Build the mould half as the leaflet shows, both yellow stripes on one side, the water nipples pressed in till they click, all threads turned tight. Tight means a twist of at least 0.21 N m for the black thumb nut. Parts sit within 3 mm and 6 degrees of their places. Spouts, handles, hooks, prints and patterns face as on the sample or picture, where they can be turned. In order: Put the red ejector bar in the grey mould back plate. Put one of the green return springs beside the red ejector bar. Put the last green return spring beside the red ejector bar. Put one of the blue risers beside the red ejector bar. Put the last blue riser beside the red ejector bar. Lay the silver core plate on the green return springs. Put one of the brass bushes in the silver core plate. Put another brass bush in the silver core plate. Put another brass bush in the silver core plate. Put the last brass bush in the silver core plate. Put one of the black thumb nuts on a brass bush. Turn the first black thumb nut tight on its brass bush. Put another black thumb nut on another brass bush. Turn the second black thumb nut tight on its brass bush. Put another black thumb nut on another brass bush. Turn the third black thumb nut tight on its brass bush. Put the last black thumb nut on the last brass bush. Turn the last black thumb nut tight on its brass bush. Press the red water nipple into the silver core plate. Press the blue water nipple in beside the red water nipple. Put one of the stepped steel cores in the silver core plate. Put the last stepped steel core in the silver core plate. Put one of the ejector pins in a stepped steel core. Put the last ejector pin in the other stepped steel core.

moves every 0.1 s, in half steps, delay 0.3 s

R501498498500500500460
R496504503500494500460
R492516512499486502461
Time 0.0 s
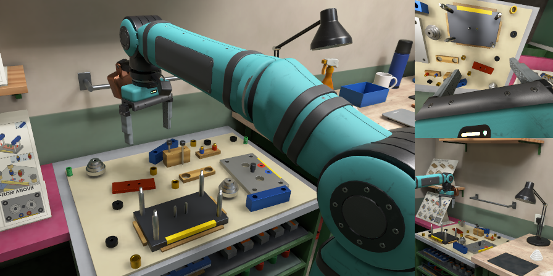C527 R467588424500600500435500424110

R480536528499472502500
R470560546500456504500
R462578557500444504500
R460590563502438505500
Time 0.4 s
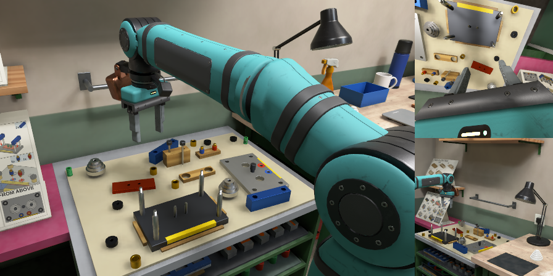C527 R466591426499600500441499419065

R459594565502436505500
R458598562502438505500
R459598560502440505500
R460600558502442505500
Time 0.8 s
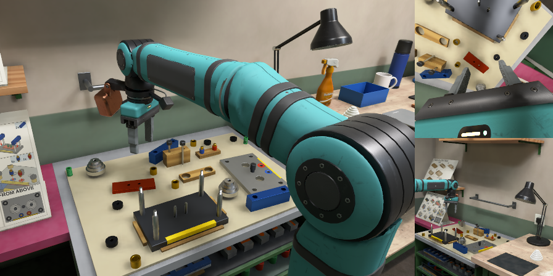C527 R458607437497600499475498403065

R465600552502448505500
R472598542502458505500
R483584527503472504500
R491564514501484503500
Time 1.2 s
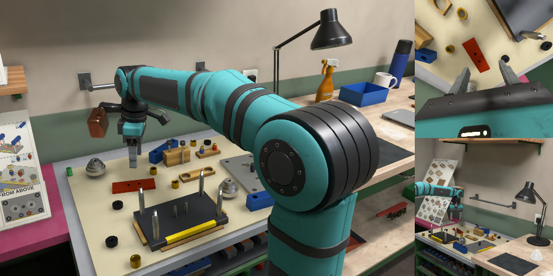C527 R451626448494600498512499401065

R496540503
R498522499
R501510498
hold
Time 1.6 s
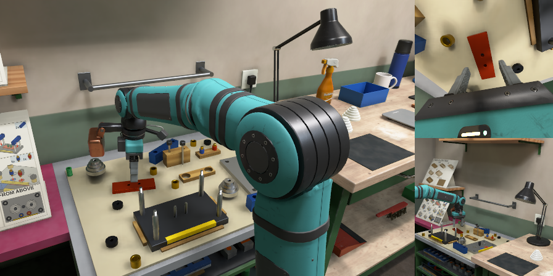C527 R448639452493600498525500403065

hold
hold
hold
hold
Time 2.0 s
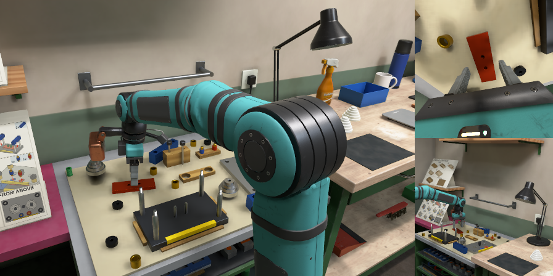C527 R448640452493600498525500403065

R502496496
R502494496
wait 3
R499506497
R500514496
R500528496
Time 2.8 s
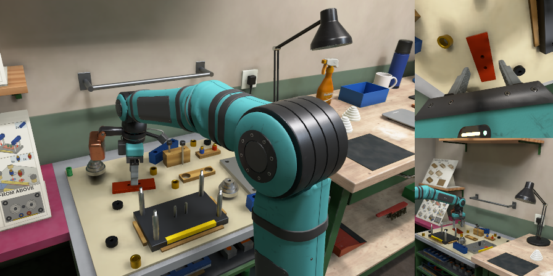C527 R448640452493600498525500403065

R501532498
R501530498
R501520498
hold
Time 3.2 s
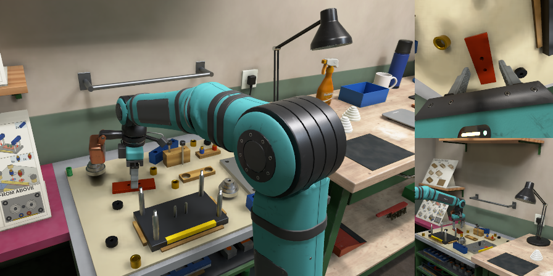C527 R448644452493600498525500403065

R501502498
hold
R501498498501500498460
R501498498501500498460
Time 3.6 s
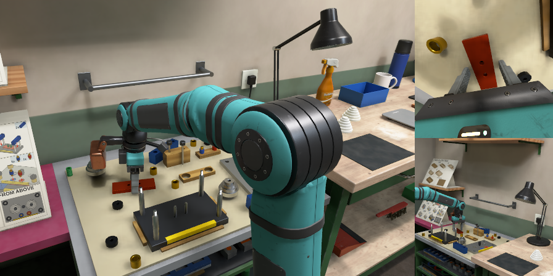C527 R448647452493600498525500403065

R499498497500500500460
R499498497500500500490
R501498498500500500490
R501498498500500500490
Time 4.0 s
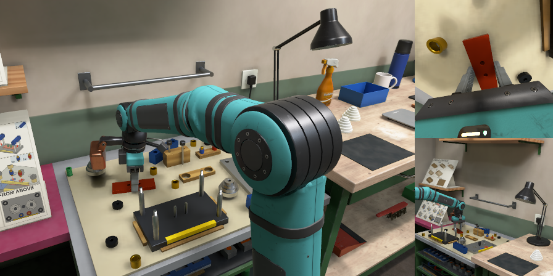C527 R448647452494600498525500403044

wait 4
R501482498
R503462495
R517430482502496501500
R534406465502494501500
R551394451500490500500
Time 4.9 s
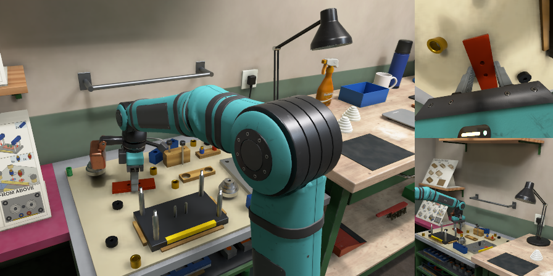C527 R448645452493600498525500403044

R560396442500488500500
R571408434500486500500
R578420426500486500500
R586436419500484500500
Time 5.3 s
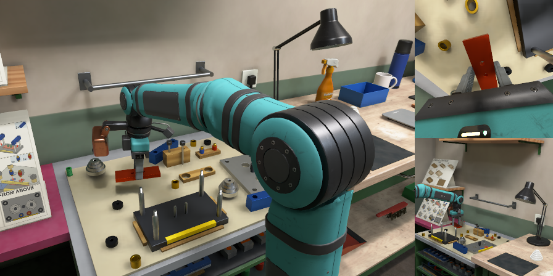C527 R456628444493600498530500405044

R591452414498482499500
R594474411499482497500
R593498413499482497500
R578536426500486500500
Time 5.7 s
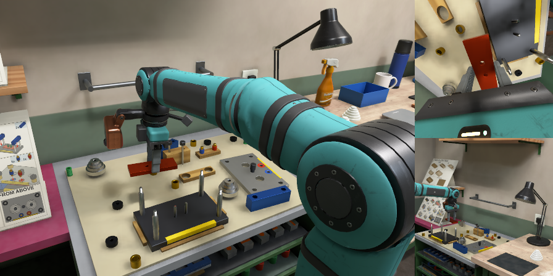C527 R471616430493600498539501408044

R558568446500490500500
R532576469
R516562485
R507538494500498500500
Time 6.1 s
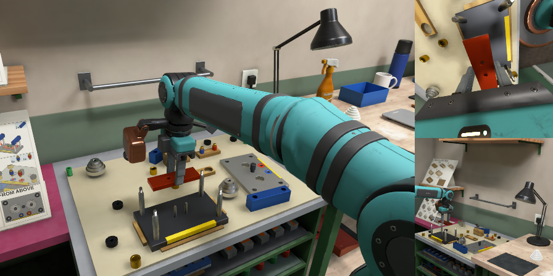C527 R485621417493600497548501412044

R504520497
hold
R501500498
hold
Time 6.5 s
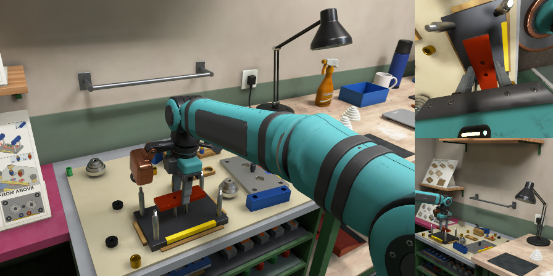C527 R487630415494600497549500413044

hold
R501498498
R503502499
R503506499
R503510499
R501510498
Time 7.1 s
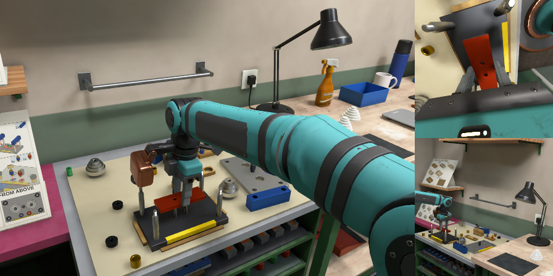C527 R487631415494600497549500413044

R501510498
R501508498
R501508498
R501508498
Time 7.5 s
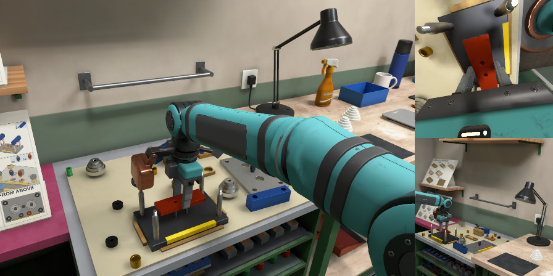C527 R487633415494600497549500413044

R501510498
R501514498
R501512498
R501510498
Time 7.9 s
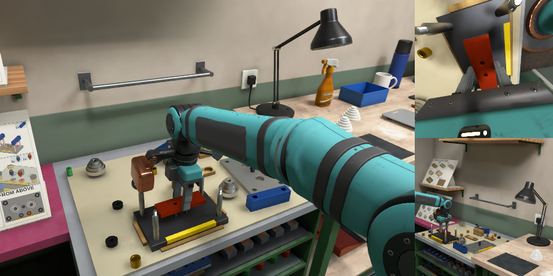C527 R487635415494600497549501413044

R501508498
R501508498
R501508498
R501510498
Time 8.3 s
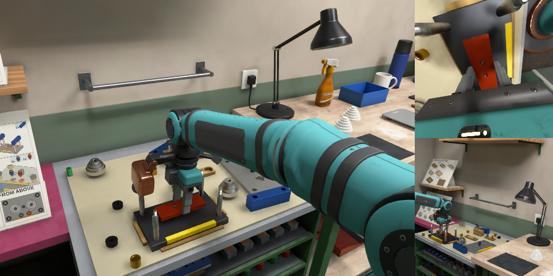C527 R487638415494600497549500413044

R501510498
R501510498
R502510496
R502508496
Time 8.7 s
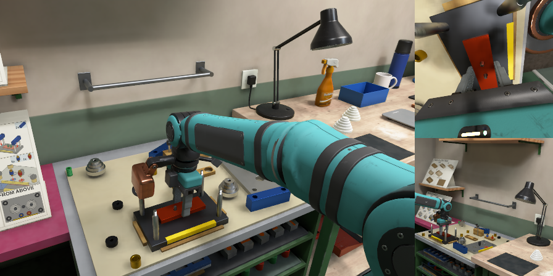C527 R487640416494600497549500413044

R501506498
R499506497498500499511
hold
R501500498
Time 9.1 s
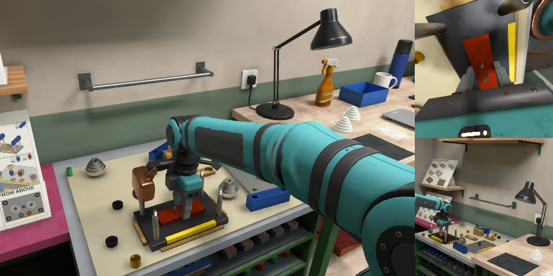C527 R487642415494600497549500413044

hold
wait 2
R501482498
R503462504502500501482
R517440530502496501500
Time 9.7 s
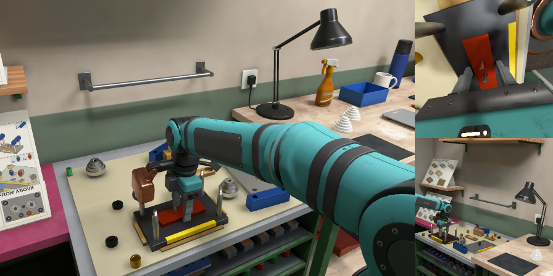C527 R487642415494600496549500413055

R532430559500490500500
R544422585498486499500
R549422593499488497500
R553428600
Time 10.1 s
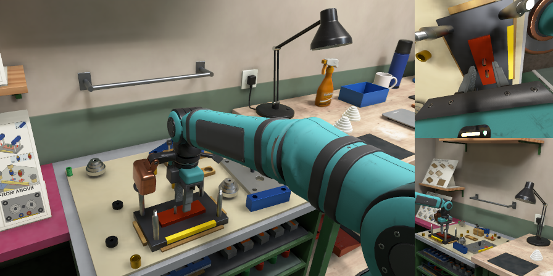C527 R490634420494600497551500414037

R556438603501504498500
R557454610501516498500
R560470614499530497500
R560488618499544497500
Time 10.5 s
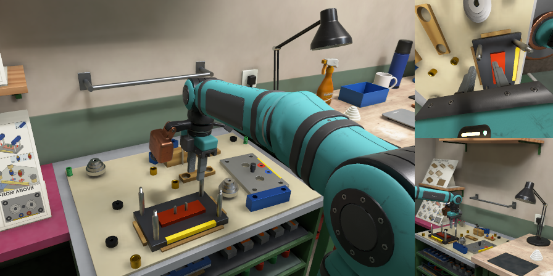C527 R499621438495600496555499417037

R560502618499554497500
R560512618499560497500
R560516618499564497500
R560516618497566496500
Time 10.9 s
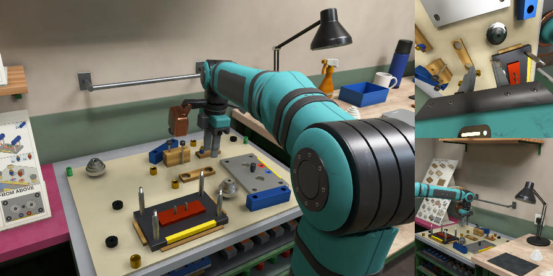C527 R509618459495600496534498406037

R560516618500566496500
R559518616500564496500
R559518616500564496500
R559522616500566496500
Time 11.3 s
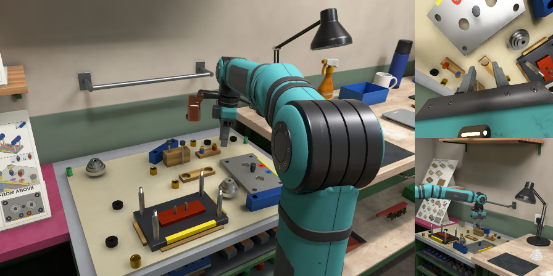C527 R520621481495600496494496400037

R560524618500566496500
R559528616501568494500
R559530616503568495500
R556532612503568493500
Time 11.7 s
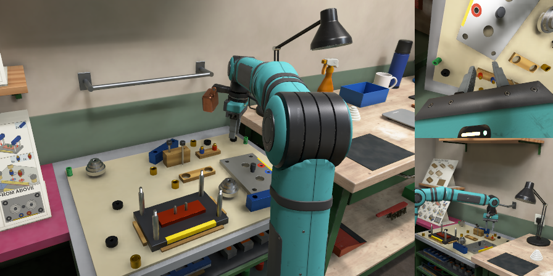C527 R531625502496600497455495411037

R555534605503564493500
R543534584503550495500
R530534558503536495500
R515524529504520497500
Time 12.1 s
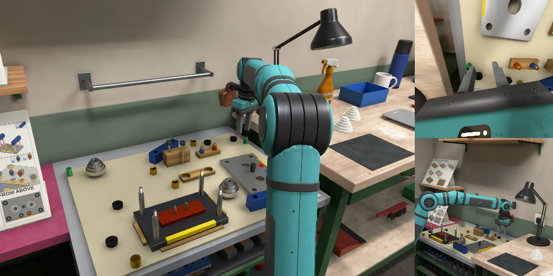C527 R541631523498600499422498437037

R506516511
hold
hold
hold
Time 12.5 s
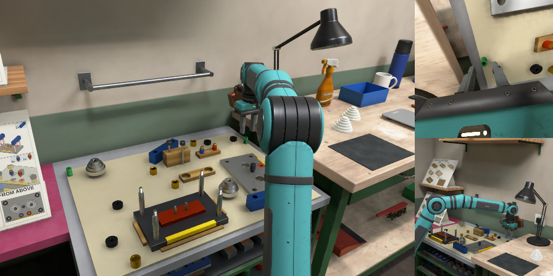C527 R546636531500600500413500451037

hold
R499506497
R499518497
R499534497
R499542497
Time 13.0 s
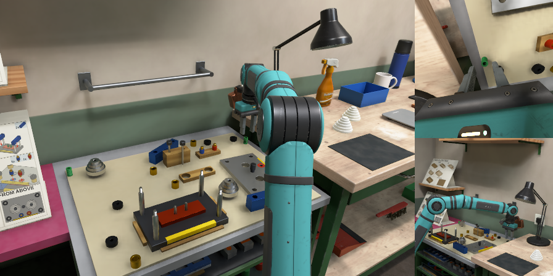C527 R546637531500600500413500451037

R499536497
R499524497
R501510498
R501502498
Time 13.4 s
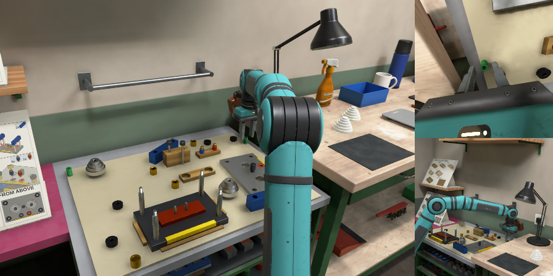C527 R545644531500600500413500451037

hold
R499496497500500500463
R499496497
hold
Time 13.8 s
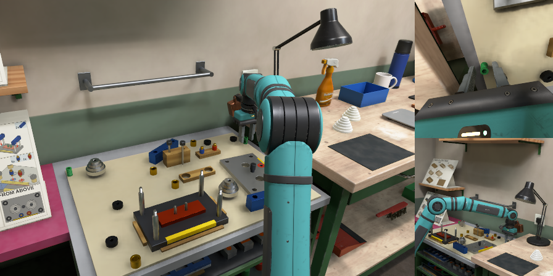C527 R545646531500600500413500451037

R501498498
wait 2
R500482496
R498464490500504500500
R484442464500516500500
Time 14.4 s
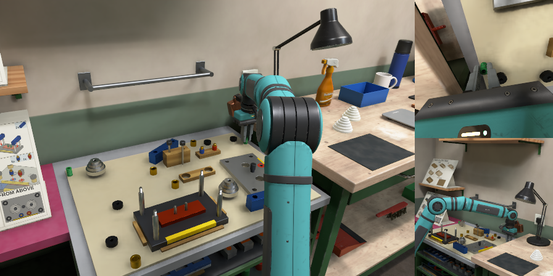C527 R545646531500600500413500451016

R470432436500528500500
R458424410500538500500
R455420402500544500500
R453424397500546500500
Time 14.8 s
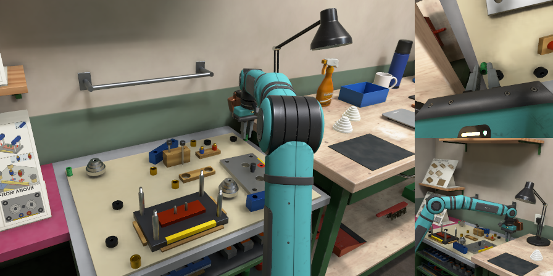C527 R543638526500600500409500459016

R451430396500548500500
R450438390500548500500
R447448387500550500500
R445460382500552500500
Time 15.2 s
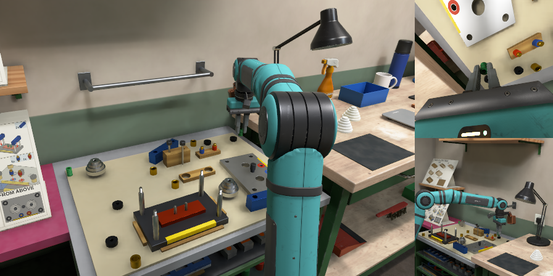C527 R534625509500600500401500486016

R444472379500554500500
R444478379499556502500
R444482379499556502500
R444482379499556502500
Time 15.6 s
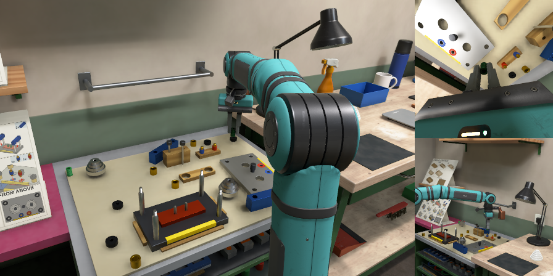C527 R525617488501600500402500519016

R443482376500554500500
R443482376500554500500
R445484377498554499500
R444490379497556501500
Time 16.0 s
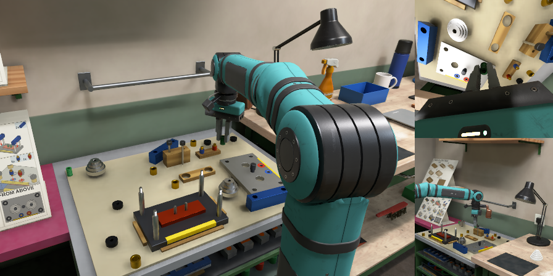C527 R514615466500600500414500551016

R444500379499554502500
R443516381499554502500
R446532384500552500500
R450552393498548499500
